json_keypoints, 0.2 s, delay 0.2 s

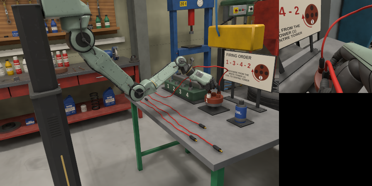R 821 -94 130, 52 7 -85, 20 -98 4, 4, tips 23 39 129, 24 70 131, 8 54 75, -13 52 67. Base. Camera -150 -1023 575, 42 85 -32, 88 -47 -8
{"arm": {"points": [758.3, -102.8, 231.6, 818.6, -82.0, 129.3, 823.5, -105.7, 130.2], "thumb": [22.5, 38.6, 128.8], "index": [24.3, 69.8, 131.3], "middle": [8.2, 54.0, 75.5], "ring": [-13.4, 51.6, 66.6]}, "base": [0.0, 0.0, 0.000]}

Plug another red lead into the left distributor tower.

{"arm": {"points": [759.6, -92.2, 209.7, 823.1, -84.8, 107.7, 823.0, -104.8, 108.2], "thumb": [25.6, 64.9, 114.3], "index": [29.7, 45.2, 114.7], "middle": [8.2, 53.8, 75.3], "ring": [-13.5, 51.6, 66.7]}}
